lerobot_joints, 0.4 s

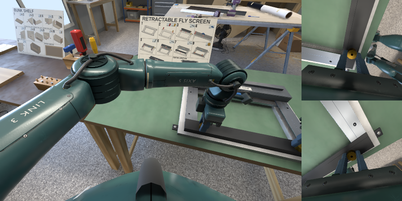R joints 62 102 -71 116 -89 79 52, 303 -479 51, 1 0 -100, -61 -80 -1, 25. L joints 90 -19 -94 66 -89 86 -19, 381 -185 53, 0 1 -100, -97 25 0, 25. Torso joints 370. Base. Head 0 45. Camera 111 1 441, 71 0 -70, 0 -100 0
{"right_j1.pos": 62.1, "right_j2.pos": 102.3, "right_j3.pos": -71.4, "right_j4.pos": 116.2, "right_j5.pos": -88.6, "right_j6.pos": 79.1, "right_j7.pos": 52.1, "right_grip.pos": 23, "left_j1.pos": 89.6, "left_j2.pos": -19.1, "left_j3.pos": -94.4, "left_j4.pos": 66.3, "left_j5.pos": -88.6, "left_j6.pos": 86.4, "left_j7.pos": -19.0, "left_grip.pos": 23, "t1.pos": 369.9, "forward.pos": 0.0, "left.pos": 0.0, "turn_left.pos": 0.0, "pan.pos": 0.1, "tilt.pos": 44.6}

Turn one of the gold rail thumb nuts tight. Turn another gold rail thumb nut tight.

{"right_j1.pos": 62.8, "right_j2.pos": 102.2, "right_j3.pos": -71.9, "right_j4.pos": 115.9, "right_j5.pos": -88.2, "right_j6.pos": 79.1, "right_j7.pos": 91.5, "right_grip.pos": 0, "left_j1.pos": 89.4, "left_j2.pos": -19.2, "left_j3.pos": -94.1, "left_j4.pos": 66.7, "left_j5.pos": -88.8, "left_j6.pos": 85.6, "left_j7.pos": -62.2, "left_grip.pos": 0, "t1.pos": 369.8, "forward.pos": -0.1, "left.pos": 0.0, "turn_left.pos": 0.0, "pan.pos": 0.1, "tilt.pos": 44.5}
